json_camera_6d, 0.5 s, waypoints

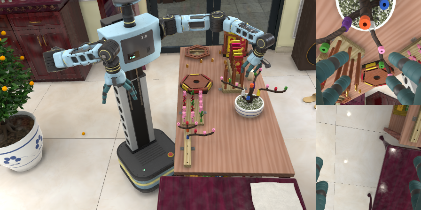R -163 -36 1206, 9 76 64, 99 -12 0, 112, tips 19 -66 131, 19 66 131, -19 66 131, -19 -66 131. L 510 -192 1589, -11 57 81, -80 43 -41, 50, tips 18 33 131, 19 -33 131, -19 -33 131, -19 33 131. Base. Camera 1197, -9 -76 -64
{"right": {"position": [-0.163, -0.036, 1.206], "rotation": [-0.080, -0.636, 0.768, 0.992, -0.123, 0.001], "gripper": 0.112, "thumb": [0.019, -0.066, 0.131], "index": [0.019, 0.066, 0.131], "middle": [-0.019, 0.066, 0.131], "ring": [-0.019, -0.066, 0.131]}, "left": {"position": [0.510, -0.192, 1.589], "rotation": [0.590, 0.696, -0.409, -0.800, 0.434, -0.415], "gripper": 0.050, "thumb": [0.018, 0.033, 0.131], "index": [0.019, -0.033, 0.131], "middle": [-0.019, -0.033, 0.131], "ring": [-0.019, 0.033, 0.131]}, "base": [0.000, 0.000, 0.000]}

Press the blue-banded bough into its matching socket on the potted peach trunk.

{"right": {"position": [-0.163, -0.032, 1.204], "rotation": [-0.080, -0.638, 0.766, 0.992, -0.123, 0.001], "gripper": 0.112, "thumb": [0.019, -0.066, 0.131], "index": [0.019, 0.066, 0.131], "middle": [-0.019, 0.066, 0.131], "ring": [-0.019, -0.066, 0.131]}, "left": {"position": [0.510, -0.189, 1.587], "rotation": [0.590, 0.697, -0.407, -0.800, 0.436, -0.413], "gripper": 0.050, "thumb": [0.018, 0.033, 0.131], "index": [0.019, -0.033, 0.131], "middle": [-0.019, -0.034, 0.131], "ring": [-0.019, 0.033, 0.131]}, "base": [-0.018, 0.021, -0.042]}
